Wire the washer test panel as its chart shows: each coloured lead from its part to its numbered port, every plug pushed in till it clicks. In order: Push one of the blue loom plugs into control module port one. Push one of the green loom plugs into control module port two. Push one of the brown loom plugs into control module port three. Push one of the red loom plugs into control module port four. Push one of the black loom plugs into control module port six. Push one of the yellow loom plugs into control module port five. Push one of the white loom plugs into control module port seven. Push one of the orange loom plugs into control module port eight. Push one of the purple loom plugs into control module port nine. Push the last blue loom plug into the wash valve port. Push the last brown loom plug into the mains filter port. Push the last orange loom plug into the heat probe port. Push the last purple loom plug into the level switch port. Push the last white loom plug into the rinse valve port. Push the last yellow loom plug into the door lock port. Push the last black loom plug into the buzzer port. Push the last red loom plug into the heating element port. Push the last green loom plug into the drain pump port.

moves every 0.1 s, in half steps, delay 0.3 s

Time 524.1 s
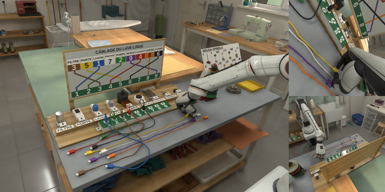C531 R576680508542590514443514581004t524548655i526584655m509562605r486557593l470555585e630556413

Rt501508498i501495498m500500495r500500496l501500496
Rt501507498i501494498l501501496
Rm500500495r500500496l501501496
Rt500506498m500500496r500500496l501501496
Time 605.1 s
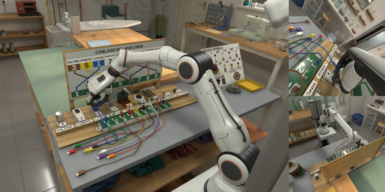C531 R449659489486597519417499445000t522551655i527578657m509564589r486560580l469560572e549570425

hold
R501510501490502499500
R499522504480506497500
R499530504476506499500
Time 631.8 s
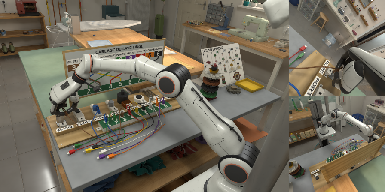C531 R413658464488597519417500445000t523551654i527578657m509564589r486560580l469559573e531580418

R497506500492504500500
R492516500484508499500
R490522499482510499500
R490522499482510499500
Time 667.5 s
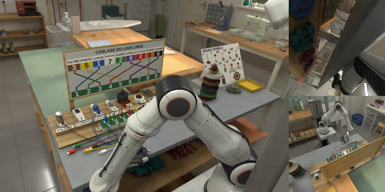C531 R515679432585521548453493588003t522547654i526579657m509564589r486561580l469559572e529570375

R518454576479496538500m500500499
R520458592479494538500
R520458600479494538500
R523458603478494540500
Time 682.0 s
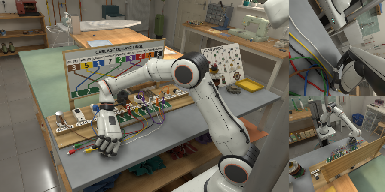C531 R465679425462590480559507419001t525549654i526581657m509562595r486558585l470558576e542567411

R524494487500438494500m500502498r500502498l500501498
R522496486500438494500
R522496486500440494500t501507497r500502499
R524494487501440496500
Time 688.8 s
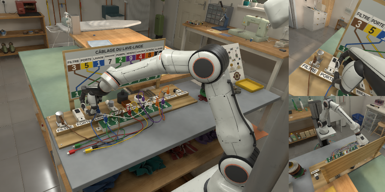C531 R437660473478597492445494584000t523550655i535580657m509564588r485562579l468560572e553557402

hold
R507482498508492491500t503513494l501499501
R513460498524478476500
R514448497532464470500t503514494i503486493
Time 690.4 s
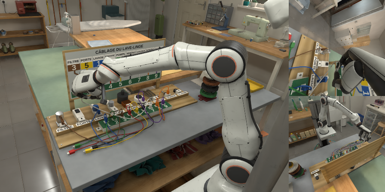C531 R442637472501580560400499503001t522550655i526581658m509565589r486562579l469559572e563551393

R510468490534456480500t505526486i506475483
R508476494525468486500
R504490499510486493500
hold
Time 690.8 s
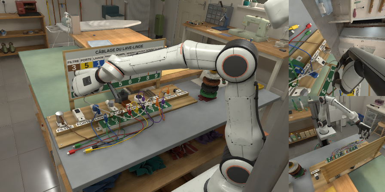C531 R443629471488561578406519472001t522550655i526581658m509565589r486562579l469559572e568549390

Rt504523488i505476485
Rt503519491i504480488m500500498r499501499l500501499
R499506501489504500500t503515493i503484490m500501497r499501498
R489520500475506498500t503512495i502486492m500500498r500501499
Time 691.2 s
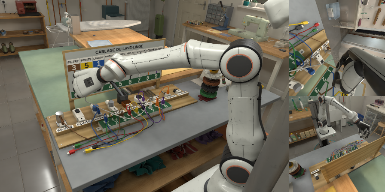C531 R443627471483555582411526464001t521550655i526581658m509565589r486562579l469559572e570548389

R482530502465506496500t503513494i502485491m500500501l501500501
R477536500458508498500m500499502r500500501l501499501
R472544500449510498500t503516493i503483490
R467550502442512497500t503518491i504481488r500499501
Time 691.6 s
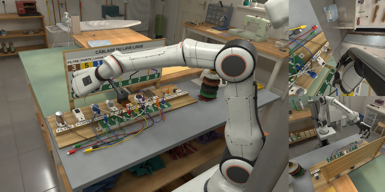C531 R441631471486565575410523464001t521550655i526581658m509565587r486562578l468560571e568549391

R469552503438516498500t504521490i505478486
R477548506441524501500t504523489i504476485
R493538510451534505500t504525487i504475483
R503532511455542506500i505474483
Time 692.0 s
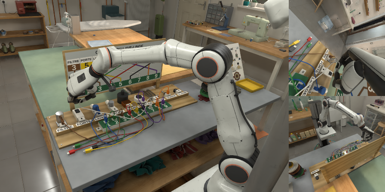C531 R436641470493586550408513464001t521550655i526581658m509564588r486562579l468559572e555555401

R507528513456546508500
R507526513462550508500
R510522510472554509500
R513514507483556509500
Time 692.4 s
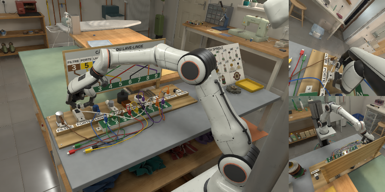C531 R433651470499599513401501485001t521550655i527581658m509564588r486561579l468559572e547563411

R514510505490558507500
R513508504494554506500
R510508501497546506500
R510506501499540504500
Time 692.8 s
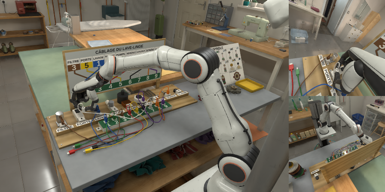C531 R434656471493599491404495526001t521550655i527581658m509564588r486561579l468559572e550562412

R510504501499538501500
R509504503499536501500
R509504503499532501500
R507504501497532503500
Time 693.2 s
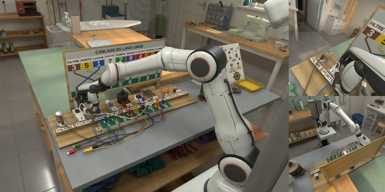C531 R436658472485598489420494559001t521550655i527581658m509564588r486561579l468559572e553558407

R507502501500532503500
R507500501501522501500
R503498500
R500496500501500499500t503524488i504475483
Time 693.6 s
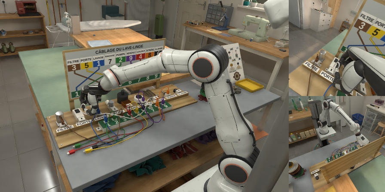C531 R437660472479597490438495578001t521550655i527581658m509564588r486561579l468559572e553557404

Rt502520491i503478486m500500499r499501499
Rt502515493i503482489m500501498r499502498l500501499
R504498499t501511495i501486492
Ri498488493m500500501r500500499l501500500
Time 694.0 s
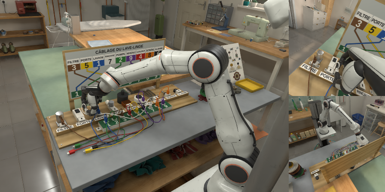C531 R437660473478597492446495584001t520550655i527581658m509564588r486561579l468559572e553557403

Ri496489494r500499501
Rt503512495i500487492l501499501
hold
hold
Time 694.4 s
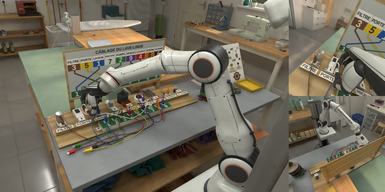C531 R437660473478597492446495584001t519550655i528580658m509565588r485562578l468560571e553557402

hold
R481504488499508501500
R463512478499516504500
R457522475499518504500t503514494i503484490
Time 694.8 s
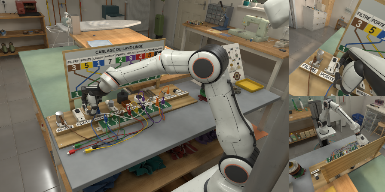C531 R437660473478597492446495584001t519550655i526581658m509564588r485561579l468559572e553557402

R462524485499514504500t504517493i504481488
R483520509499508501500t504519491i504479486
R502514530t505522490i505477485
R510510532t504524488i503476483
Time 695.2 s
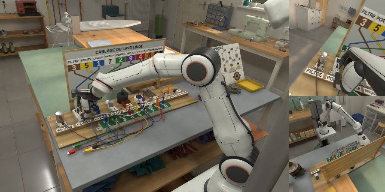C531 R429664469475597493455495589001t519550655i526581658m509564588r485561579l468559572e548559402

R509510525t504520491i502479487
R504508513t503516493i502483489m500500499r500501499l500501499
R502506507t503513495i502485491
R501506501t503512496i503486492l501500500
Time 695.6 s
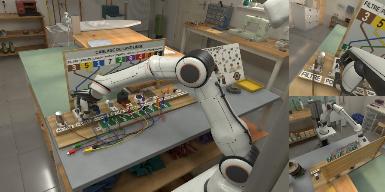C531 R429668474475597493457496590001t519550655i527580657m509564588r485561579l468559572e545562405

R503508500t507514494m500500501
R503512500r500499501
R504514499t507517492i503484491l501500501
R503518497t506520491i504482490
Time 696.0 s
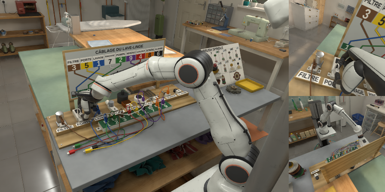C531 R429669475475596493457495590001t519550655i526580657m509564587r486562578l468560571e544563406

R501520499500500500500t506523490i504480488
Rt507525489i505478487
Rt507527487i505476485
hold
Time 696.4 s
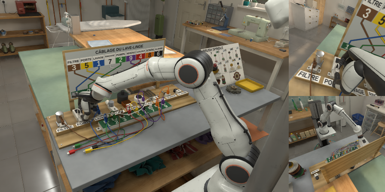C531 R429670475475597494457495590002t521549654i526580657m509565588r486561579l469560572e544563406

hold
hold
hold
R500506497t507526487i505477485m500499501
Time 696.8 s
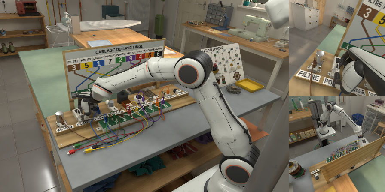C531 R429670475475597494457494590002t521549654i526580657m509565588r486561579l469560572e543564406

R500498494t506519492i503484490m500498505r500499502l501498503
R500496494t505506497i501497496m500497510r500497509l501498504
Rt504498500i500505499m500498514r500498509l501497510
Rt503497501i499506500m500500510r500499506l501498507
R501494499500498500500t503496501i499505500m500501506r500500503l500499505
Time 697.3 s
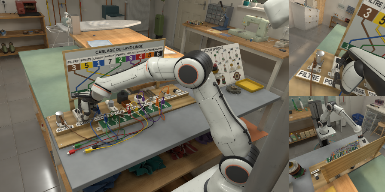C531 R429670475475597494457495590001t521550654i526581657m509563592r486560581l469558573e544564406

R503486500504492490500r500500503l500500505
R501478501508484483500t500499500i500499500r500500503
R501484499510472484500t499501500i500499500
R501494499507464490500r500499502l501500500
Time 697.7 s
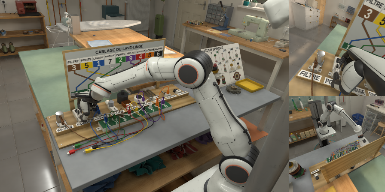C531 R428670475476597494456495589007t525546655i525587656m509562604r486559590l469556582e544563405

R503498500507460493500
R501496501506458494500r500499501
R500496500506460494500
R501496499506460494500
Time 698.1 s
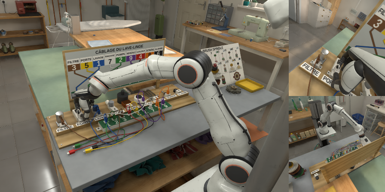C531 R429668475487599496439495579006t524547655i525587657m509562605r486558593l469556585e543564406

R501496499506460497500
R501496501506458497500
R503496500507456496500
R501496499507454496500
